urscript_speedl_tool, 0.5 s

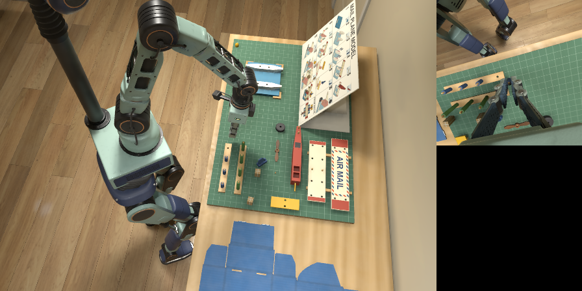R 40 1232 769, -11 99 1, 14 1 99, 11. Base. Camera 2176, -1 87 50, 100 1 0

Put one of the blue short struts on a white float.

speedl(in_tool([-0.072, 0.254, -0.048, 0.00, 0.00, 0.00]), a=5)
rq_move(242)
set_base([0.000, 0.000, 0.000])
